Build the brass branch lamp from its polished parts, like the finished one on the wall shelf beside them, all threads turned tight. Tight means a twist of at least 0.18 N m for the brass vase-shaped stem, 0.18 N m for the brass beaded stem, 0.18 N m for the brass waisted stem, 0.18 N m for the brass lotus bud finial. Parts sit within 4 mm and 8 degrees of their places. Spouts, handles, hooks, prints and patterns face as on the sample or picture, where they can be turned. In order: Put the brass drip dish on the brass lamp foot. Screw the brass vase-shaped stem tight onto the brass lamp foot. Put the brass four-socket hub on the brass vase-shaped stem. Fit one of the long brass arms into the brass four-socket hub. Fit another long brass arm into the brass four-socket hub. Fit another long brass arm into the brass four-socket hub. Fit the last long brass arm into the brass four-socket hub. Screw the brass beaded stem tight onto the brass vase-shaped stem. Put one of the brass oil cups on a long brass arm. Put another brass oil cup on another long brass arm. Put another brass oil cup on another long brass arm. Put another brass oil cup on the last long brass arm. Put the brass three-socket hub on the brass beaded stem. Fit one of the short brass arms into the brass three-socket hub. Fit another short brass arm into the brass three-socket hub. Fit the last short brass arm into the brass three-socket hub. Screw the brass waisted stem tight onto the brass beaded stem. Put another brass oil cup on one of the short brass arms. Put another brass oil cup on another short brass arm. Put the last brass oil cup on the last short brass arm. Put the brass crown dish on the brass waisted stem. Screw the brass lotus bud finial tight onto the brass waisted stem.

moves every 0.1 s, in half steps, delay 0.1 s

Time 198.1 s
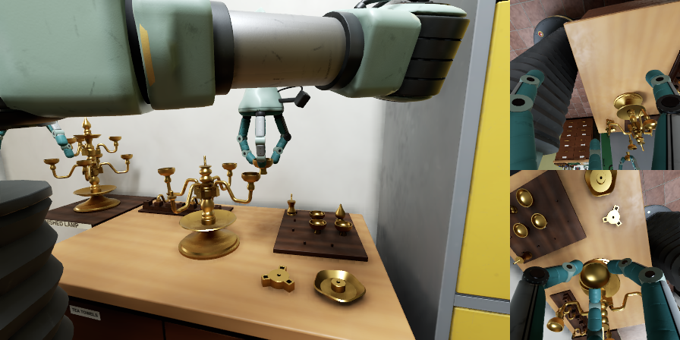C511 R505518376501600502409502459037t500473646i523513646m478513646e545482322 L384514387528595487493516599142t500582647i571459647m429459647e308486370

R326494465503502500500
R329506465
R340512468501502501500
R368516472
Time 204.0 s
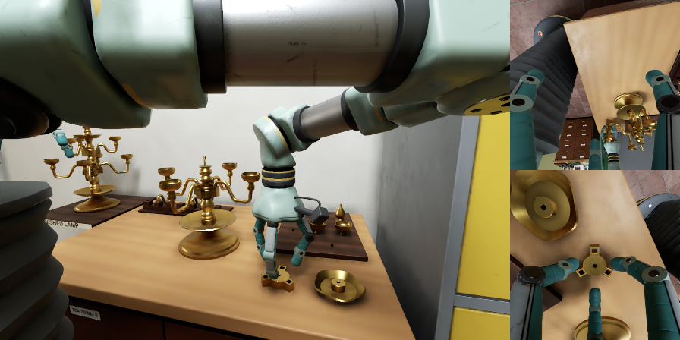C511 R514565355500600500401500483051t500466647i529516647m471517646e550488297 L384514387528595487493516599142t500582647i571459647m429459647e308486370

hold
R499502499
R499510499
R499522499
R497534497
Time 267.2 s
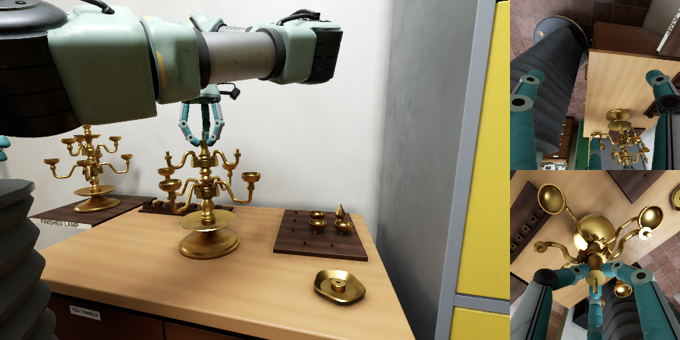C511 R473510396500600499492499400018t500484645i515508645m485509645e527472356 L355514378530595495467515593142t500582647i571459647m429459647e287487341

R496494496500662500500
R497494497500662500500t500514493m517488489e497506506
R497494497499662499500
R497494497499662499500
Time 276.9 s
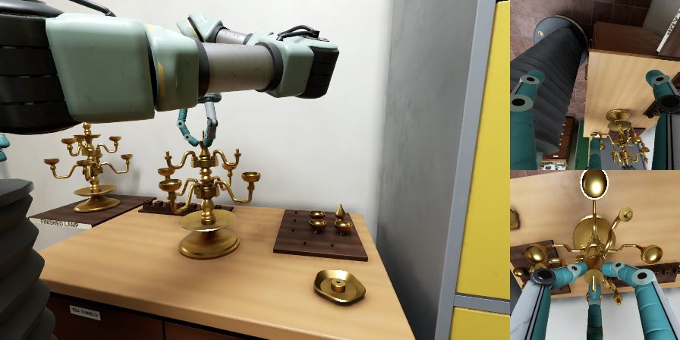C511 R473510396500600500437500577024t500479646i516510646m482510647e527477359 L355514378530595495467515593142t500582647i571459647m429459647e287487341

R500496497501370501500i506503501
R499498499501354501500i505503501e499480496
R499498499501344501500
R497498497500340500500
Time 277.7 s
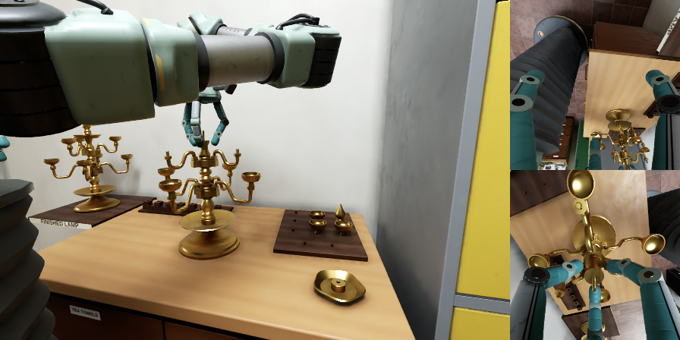C511 R473510396499600499416499445038t500473646i523514647m477513647e527473357 L355514378530595495467515593142t500582647i571459647m429459647e287487341

R497496497501338501500
R497496497500338500500
R497496497500338500500
R499498496500338500500
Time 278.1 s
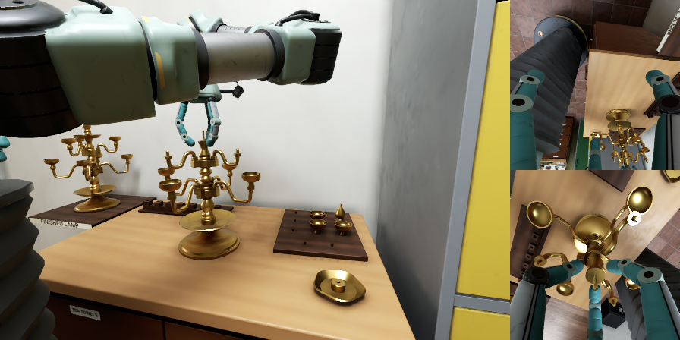C511 R473510396500600499484499401038t500473646i523514647m477513647e527472356 L355514378530595495467515593142t500582647i571459647m429459647e287487341

R499498496501338501500
R499498496501338501500
R499496496501338501500e499484496
R500496497500338500500
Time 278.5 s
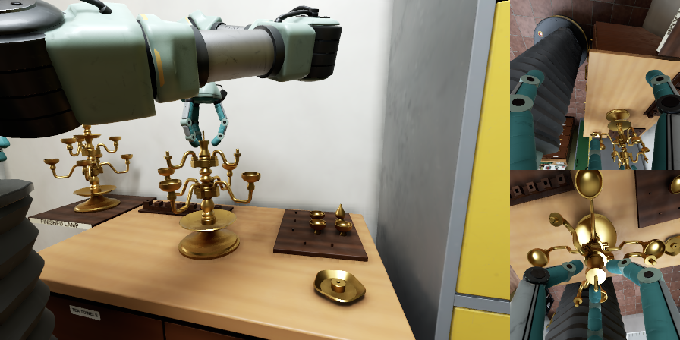C511 R473510396500600499562499422038t500473646i523514647m477513647e527470356 L355514378530595495467515593142t500582647i571459647m429459647e287487341

R499496499500338500500
R497496497500338500500
R497496497501338501500
R499498496501338501500i499500500m501500500
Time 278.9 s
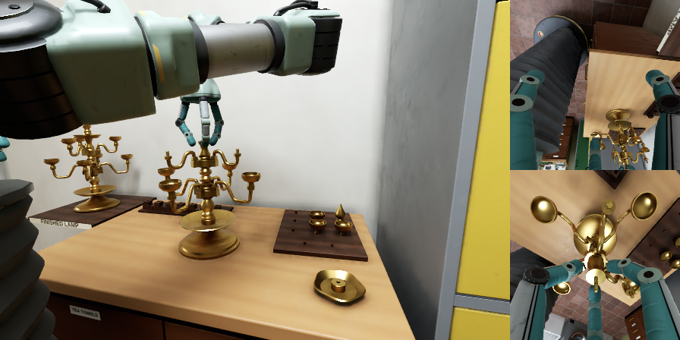C511 R473510396501600499600499493038t500473646i523514647m477513647e527468355 L355514378530595495467515593142t500582647i571459647m429459647e287487341

R499496496501338501500t500504499i495497498m505497498
R499498496500338500500t500502500i499499500m502499500
R500496497500344500500t500504499i494496498m506497498e497484497
R499496499500352500500t500502501i499499501m501499501
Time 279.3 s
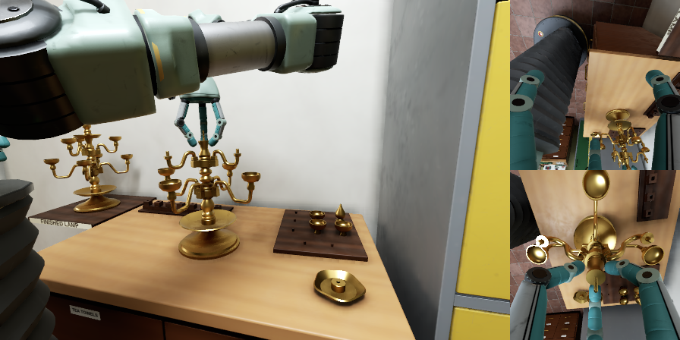C511 R473510396500600500573500569032t500475646i521512646m479512646e528467354 L355514378530595495467515593142t500582647i571459647m429459647e287487341

R499496499500378500500t500504501i497498501m503498501
R497496497500408500500i498499501m502499501
R499498496500444500500t500505500i496498500m504498500
R499498496500474500500t500505498i495497498m506497498
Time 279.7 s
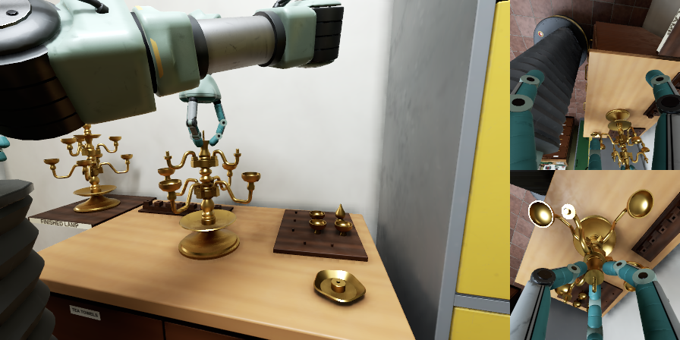C511 R473510396500600500519500598025t500479647i518510647m482510647e527466354 L355514378530595495467515593142t500582647i571459647m429459647e287487341

R499498496500504500500t500511495i487492493m514492493
R499496496500528500500t500515492i481489488m521488487
R497496497500562500500
R497494497500592500500
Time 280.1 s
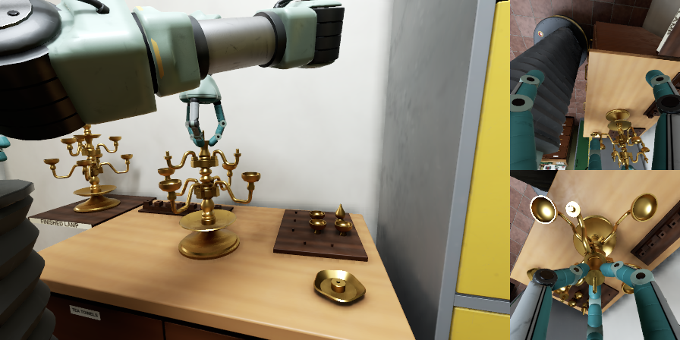C511 R473510396500600500519500598018t500483645i515508645m485509646e528466354 L355514378530595495467516593142t500582647i571459647m429459647e287487341

R497494497500620500500i482492490m518489489
R497494497501636499500
R497494497501644499500m517488489
R497494497501646499500e495500507
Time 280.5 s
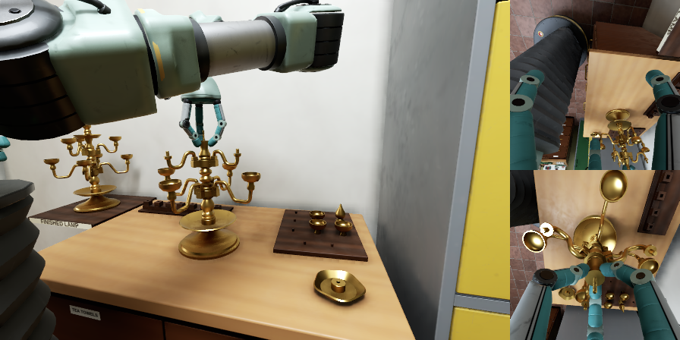C511 R473510396500600500570500571018t500483645i515507645m485509646e528467354 L355514378530595495467515593142t500582647i571459647m429459647e287487341

R499494496500648500500
R499494496500648500500
R499494496500648500500
R496494496500650500500
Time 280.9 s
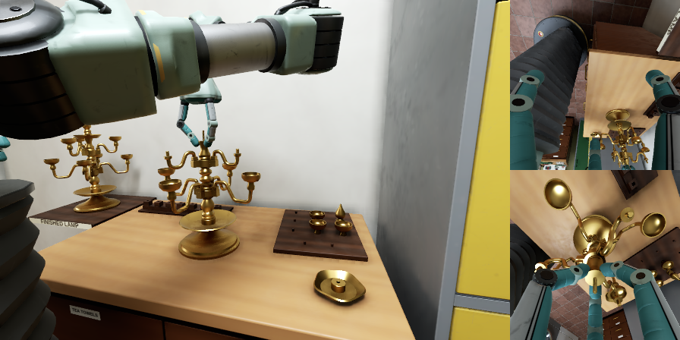C511 R473510396500600500600500504018t500483645i515508645m485509646e528468355 L355514378530595495467516593142t500582647i571459647m429459647e287487341

R496494496499650499500i481492490
R496494496499650499500t500514493i480492488m519487488
R496494496499648499500t500516492i477490486m521485486
R496494496500648500500t500518490i475489483m523483483
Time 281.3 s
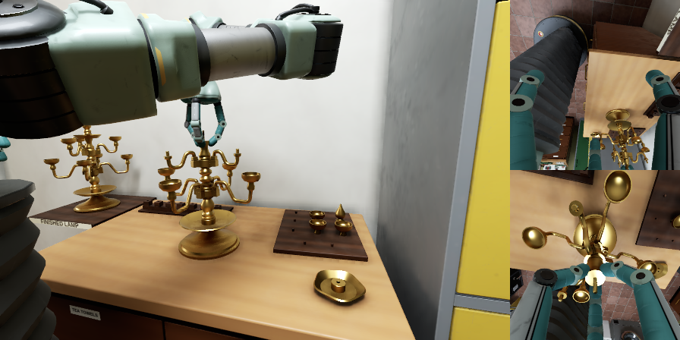C511 R473510396500600499575499434018t500483645i515508645m485509646e527470355 L355514378530595495467515593142t500582647i571459647m429459647e287487341

R496494496501648499500t500519490i473488482m524483482
R496494496501650499500e497504506
R496492496499650499500
R496492496500648500500
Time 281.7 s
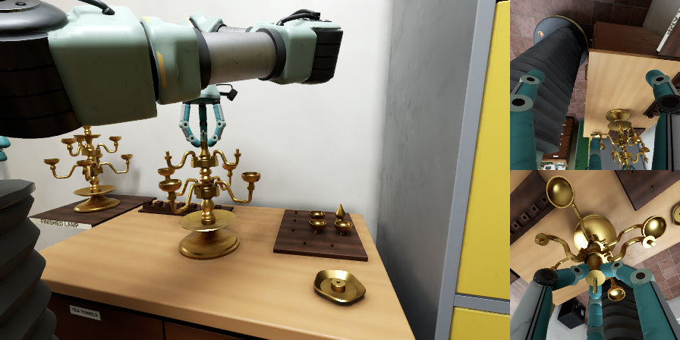C511 R473510396500600500508500400017t500484645i515508645m486509645e527471356 L356514378530595495467515593142t500582647i571459647m429459647e287487341

R496492496500644500500
R496492496500634500500
R496492496500612500500
R496492496500584500500t500519489i472491482m522482482
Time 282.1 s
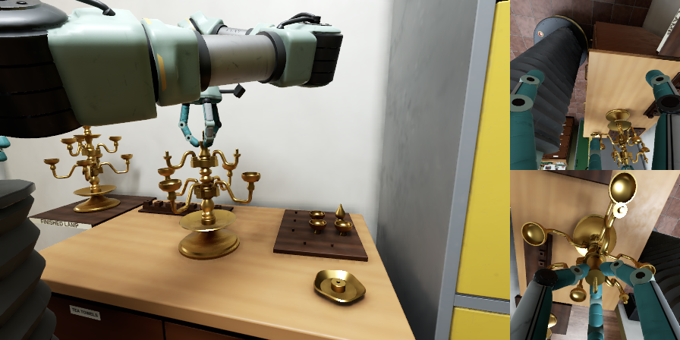C511 R473510396499600500440499420017t500484645i515506645m486510645e527473356 L355514378530595495467516593142t500582647i571459647m429459647e287487341

R496492496500552500500
hold
R496492496500512500500
hold
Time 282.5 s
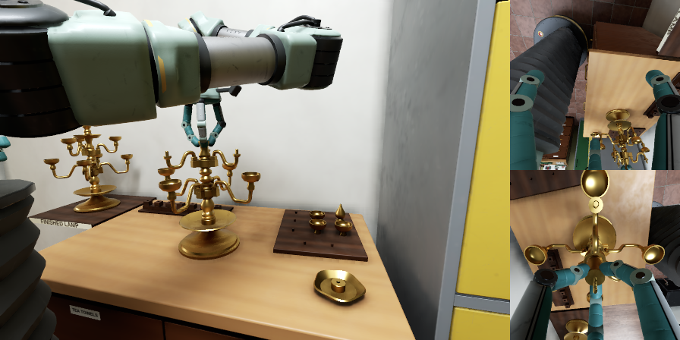C511 R473510396499600500420499441017t500484645i515506645m486509645e527473357 L355514378530595495467515593142t500582647i571459647m429459647e287487341

hold
Ri471492482m521481483
R496492496500502500500
R496492496500516500500
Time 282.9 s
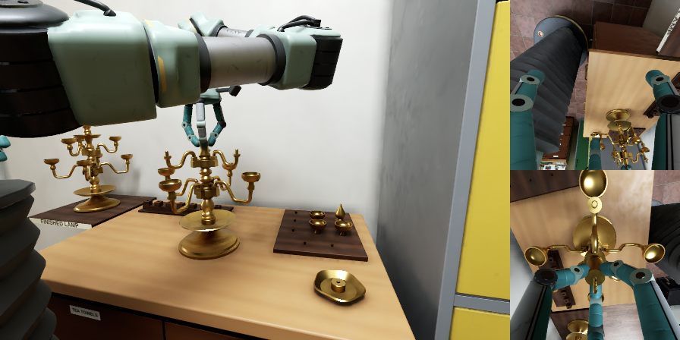C511 R473510396499600499419499442017t500483645i515506645m486509645e527474357 L355514378530595495467515593142t500582647i571459647m429459647e287487341

R497492497500532500500
R497492497500546500500
R497492497500552500500
R496492496501540499500i471493482m521480483
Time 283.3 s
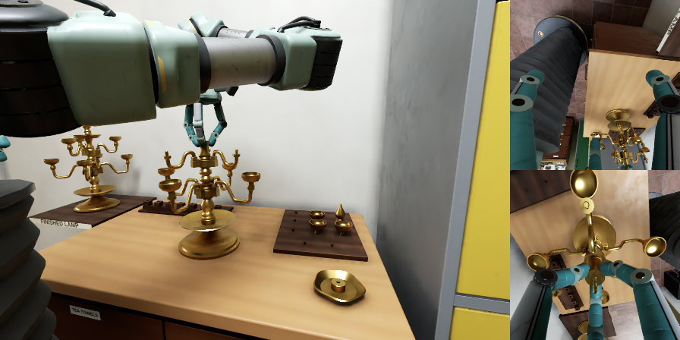C511 R473510396499600499411499454017t500484645i515506645m486509645e527474357 L355514378530595495467515593142t500582647i571459647m429459647e287487341

R496492496501526499500
hold
hold
Rt501519490i470494482
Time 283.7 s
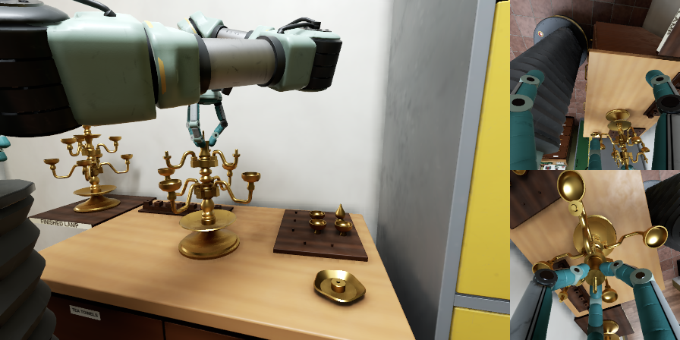C511 R473510396500600500405500467017t500483645i515506645m486509645e527474357 L355514378530595495467516593142t500582647i571459647m429459647e287487341

hold
hold
R497492497500514500500t501519489m520479482
R497492497500526500500
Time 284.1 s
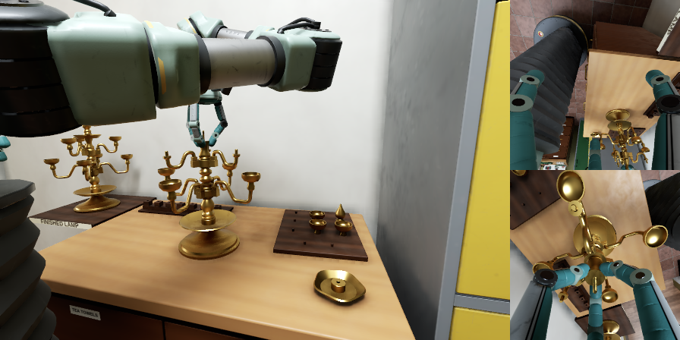C511 R473510396500600500405500468017t500483645i515506645m486509645e527474357 L355514378530595495467515593142t500582647i571459647m429459647e287487341

R497492497500526500500
Rt501519489i469495481m520478482
hold
hold
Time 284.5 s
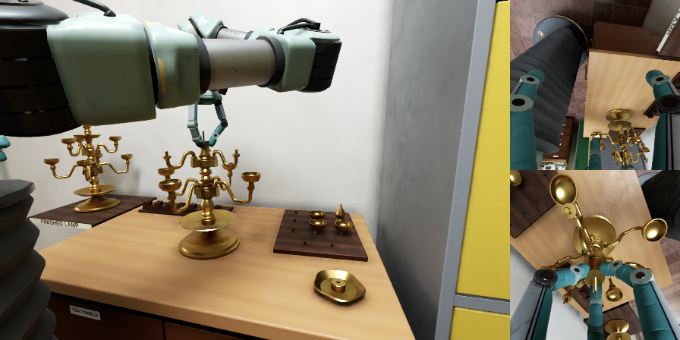C511 R473510396500600500402500478017t500484645i515506645m486509645e527474357 L355514378530595495467515593142t500582647i571459647m429459647e287487341

hold
hold
R497492497500512500500
R497492497500520500500t501519489i469496481m519477482
R497492497500522500500t501519489
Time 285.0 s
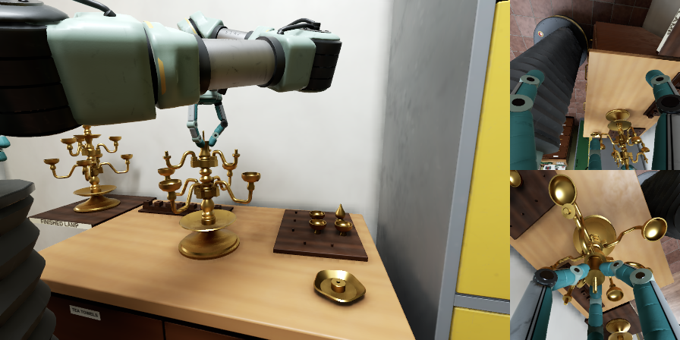C511 R473510396500600500402500480017t500484645i515506645m486509645e527475357 L355514378530595495467515593142t500582647i571459647m429459647e287487341

Rt501519489i468497481
Rt501519489
Rt501519489m519476482
Rt501519490
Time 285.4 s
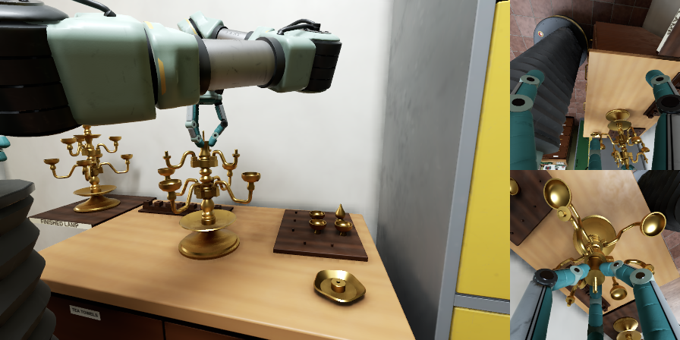C511 R473510396500600500401500487017t500484645i515507645m486509645e527475357 L355514378530595495467515593142t500582647i571459647m429459647e287487341

Rt501519490
R497492497500504500500t501519490i468498481
R497492497500516500500t501519489
R497492497500526500500t501519489
R497492497500528500500t501519489
Rt502519490m518475482
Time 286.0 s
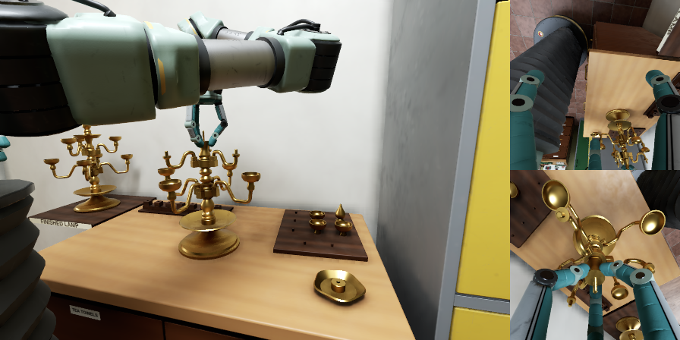C511 R473510396500600499400500492017t500484645i515506645m486509645e527475357 L355514378530595495467515593142t500582647i571459647m429459647e287487341

Rt502519490i467499481
Rt502519490
R497492497t502519489i469495481
Rt502520488i482485486
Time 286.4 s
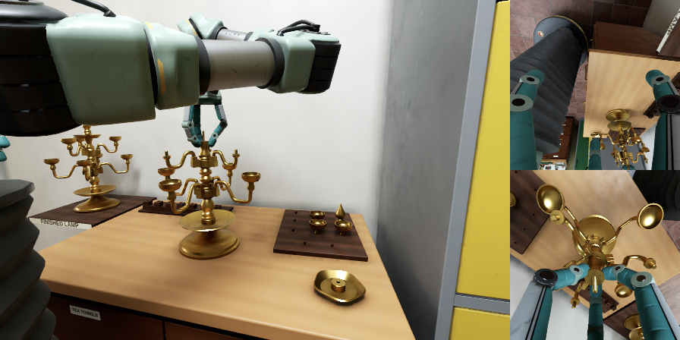C511 R473510396500600500400500499017t500483646i505516643m487509645e527475358 L355514378530595495467516593142t500582647i571459647m429459647e287487341

R498492491500504500500t501522487i506487502m519481483
R493490490500514500500t500520489i504486501m525501488
R489492491501524499500m521505491
R489492491500524500500t500519490i502489500m522504491
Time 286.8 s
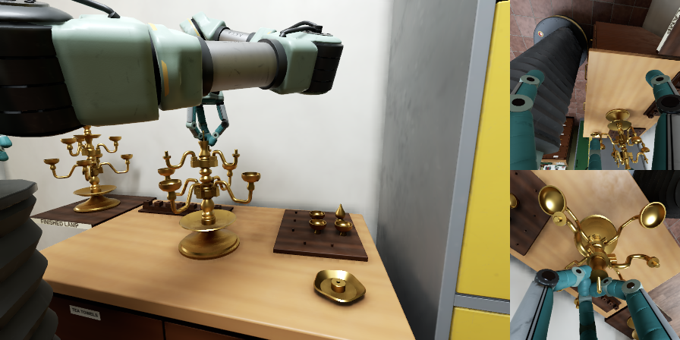C511 R474510397499600500400499502011t500487644i488506632m490489638e527475357 L356513378530595495467515593142t500582647i571459647m429459647e287487341

Rt500521489
Rt500518491i504491502m519506494
Rt500514493i509494505m514509497
Rt500510495i512496508m509511500
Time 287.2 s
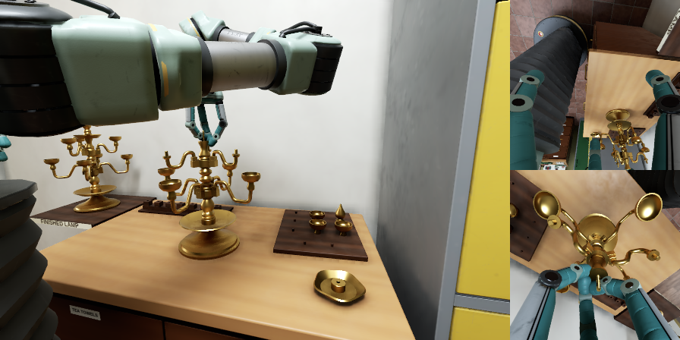C511 R474510397499600501401499513011t500486647i489505633m490489640e527475357 L356514378530595495467516593142t500582647i571459647m429459647e287487341

Rt500507496i515498509m506513502
R491496490499500499500t500505497i518500510m503514503
R491498490497512500500t500504498m502515504
R492498488497524500500t500504498i519501510m502515504
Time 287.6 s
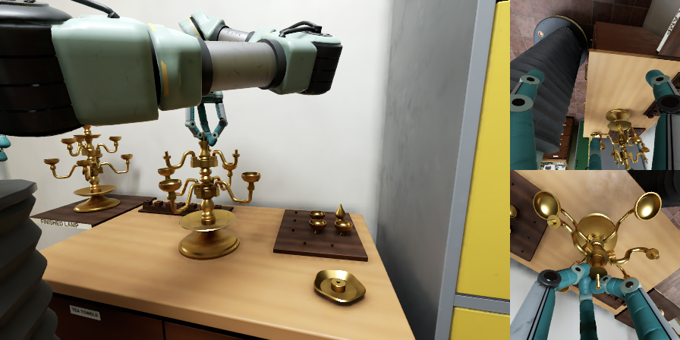C511 R474510397499600501401499513011t500484647i491504635m489490641e527475358 L356514378530595495467516593142t500582647i571459647m429459647e286487341

R492500488497524500500t500504498m502515504
Rm503512502
Rt500507496i514502508m507504498
Rt500511495i510501507m511501496
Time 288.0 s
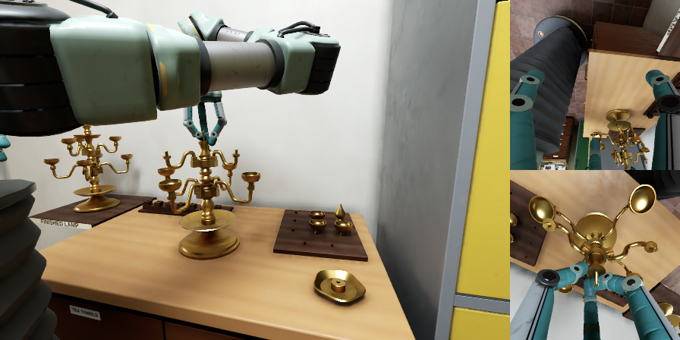C511 R473509397499600501403499524011t500481648i495504636m485501646e527475358 L355514378530595495467516593142t500582647i571459647m429459647e287487341

Rt500513495i507500506m513500495
Rt500515493i505499504m516498493
Rt500511495i503499503m511497495
Rt500503498i501499501m504499498
R496500487497498500500t500499500i501500500m499501500
Rt500498500i502501501m498502500
